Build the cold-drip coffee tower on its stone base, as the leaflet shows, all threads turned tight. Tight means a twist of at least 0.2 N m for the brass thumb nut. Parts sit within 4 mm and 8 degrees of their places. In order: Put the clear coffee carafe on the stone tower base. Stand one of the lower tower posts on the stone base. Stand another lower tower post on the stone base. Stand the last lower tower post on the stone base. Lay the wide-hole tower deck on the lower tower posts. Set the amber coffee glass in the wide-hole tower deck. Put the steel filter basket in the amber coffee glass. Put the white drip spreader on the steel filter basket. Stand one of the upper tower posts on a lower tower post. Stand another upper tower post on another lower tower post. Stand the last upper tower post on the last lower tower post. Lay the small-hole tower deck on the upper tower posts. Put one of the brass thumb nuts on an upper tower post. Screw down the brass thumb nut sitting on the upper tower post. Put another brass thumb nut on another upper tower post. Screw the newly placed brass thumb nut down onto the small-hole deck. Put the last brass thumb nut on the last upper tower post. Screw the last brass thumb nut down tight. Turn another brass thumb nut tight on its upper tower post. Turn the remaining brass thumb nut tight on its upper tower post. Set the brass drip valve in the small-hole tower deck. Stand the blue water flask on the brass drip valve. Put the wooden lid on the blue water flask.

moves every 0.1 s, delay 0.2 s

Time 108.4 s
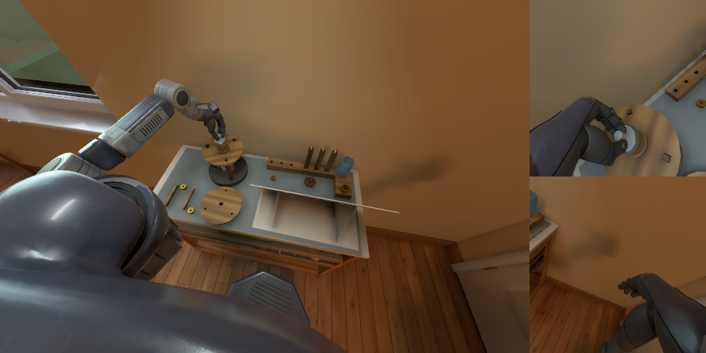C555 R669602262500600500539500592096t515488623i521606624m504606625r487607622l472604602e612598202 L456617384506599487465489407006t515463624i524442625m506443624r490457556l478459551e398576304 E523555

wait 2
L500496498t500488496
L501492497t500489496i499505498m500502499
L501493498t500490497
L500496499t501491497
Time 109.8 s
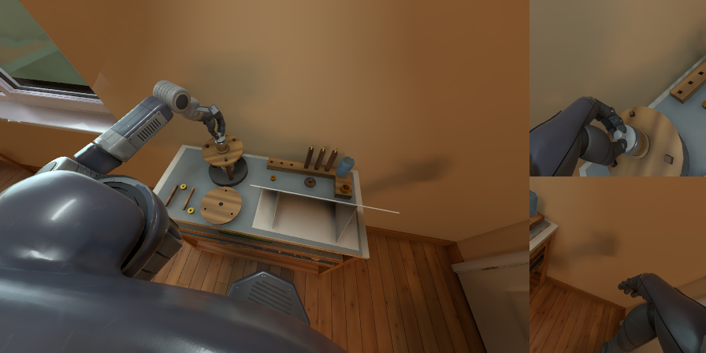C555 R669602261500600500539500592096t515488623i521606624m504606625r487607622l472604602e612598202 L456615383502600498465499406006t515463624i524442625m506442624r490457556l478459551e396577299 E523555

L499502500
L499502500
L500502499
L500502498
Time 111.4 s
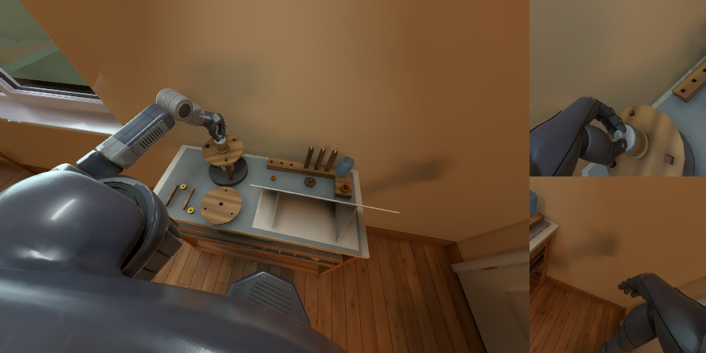C555 R669602262500600500539500592096t515488623i521606624m504606625r487607622l472604602e612598202 L456617383501600500465500406006t515462624i523441625m506442624r490457556l478459551e397579299 E523555

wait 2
Lt501493498i499505498
Lt500498500i500501500m500501500
Lt500501500i500499500m500499500
Lt500503500i500498500m500497500
Lt500504500i500497500m500496500
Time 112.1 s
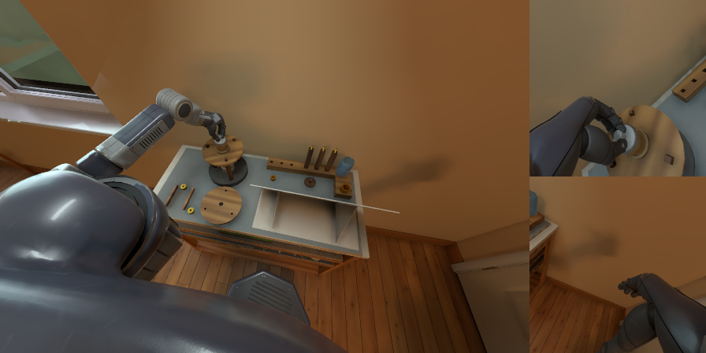C555 R669602262500600500539500592096t515488623i521606624m504606625r487607622l472604602e612598202 L456617383502600500465500406007t515463624i524440625m506441625r490457556l478459551e397579299 E523555

Lt500506500i500495500m500495500
Lt500513500i500489500m500490500r500500503l500501501
Lt500515500m500492500r500502506l501502505
Lt500515500r500501504l501501504
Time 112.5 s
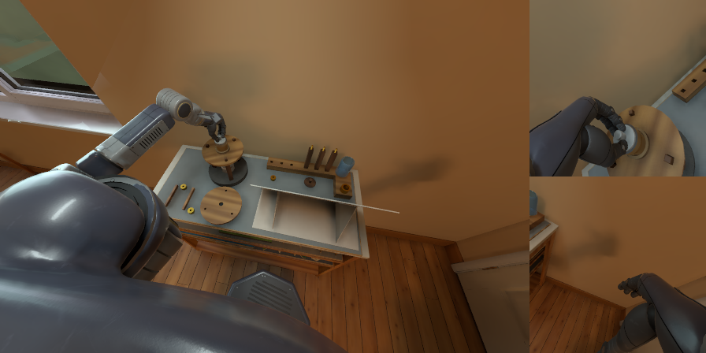C555 R669602261500600500539500592096t515488623i521606624m504606625r487607622l472604602e612598202 L456617383501600500465500406015t515466623i524436625m506437625r490457556l478459551e397579299 E523555

L499499500t500504501m500498501r500502506l501501506
Lt500499501i500498501m500498501
Lt500496501i500500501r500502503l500501504
L501497499t500497500i500502500r500500502l500500502
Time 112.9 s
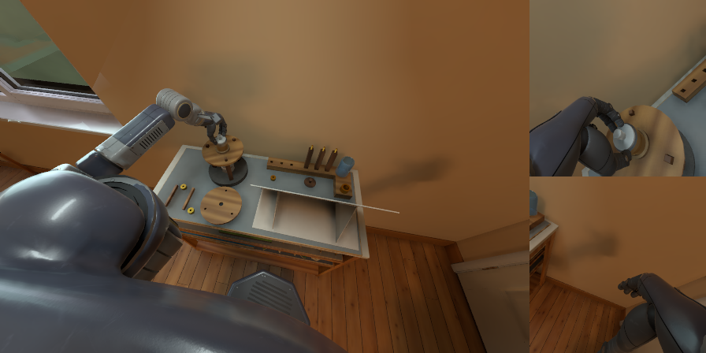C555 R669602261500600500539500592096t515488623i521606624m504606625r487607622l472604602e612598202 L456617384502600500465500406036t515480624i524428625m506430625r490459563l479461556e397579299 E523555

L504488499
L511481499500499500500r500500501
L529488499500498500500m500501500
L545498500500498500500e518495529
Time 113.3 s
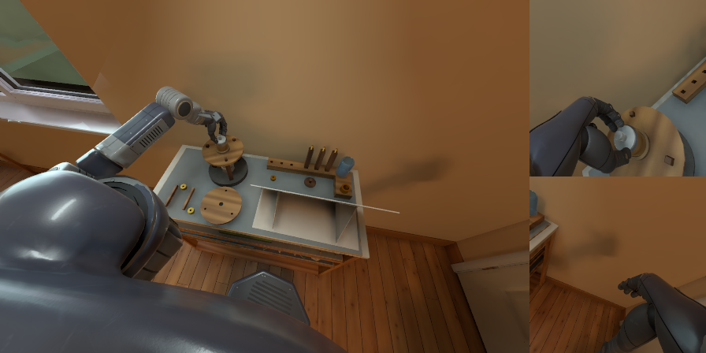C555 R669602261500600500539500592096t515488623i521606624m504606625r487607622l472604602e612598202 L457614384502600500465500406033t515477624i524429625m506429625r490459566l478461559e397577301 E523555

L552503500500498501500e524496533
L552503501500497501500e528498533
L552503500500497500500e532500532
L551503499500497500500e533498530
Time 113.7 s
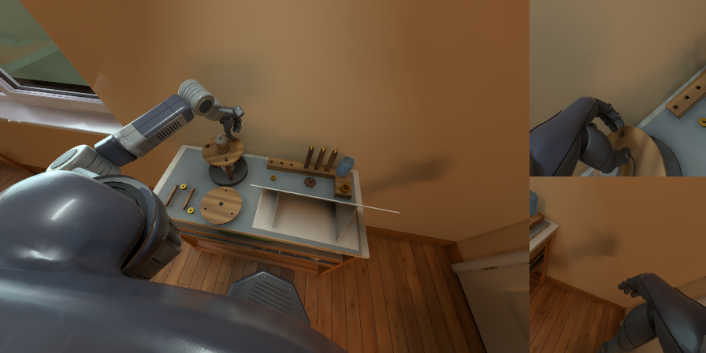C555 R669602261500600500539500592096t515488623i521606624m504606625r487607622l472604602e612598202 L480613384501600500469500405032t515477624i524429625m506430625r490460566l478461559e407575315 E523555

L551503499500497500500e537497529
L551503500501497500500e541498527
L551503500501498500500e544498524
L551502500500498500500e546497521
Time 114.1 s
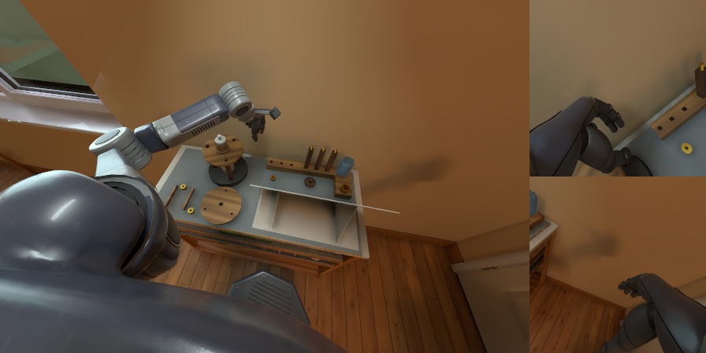C555 R669602261500600500539500592096t515488623i521606624m504606625r487607622l472604602e612598202 L500614384500600499473500404032t515477624i524429625m506430625r490460566l478461559e423574328 E523555

L551502500500497500500e548495518
L551503500500497500500e550496514
L551503500501498500500e551496510
L550503500501498499500e551496506
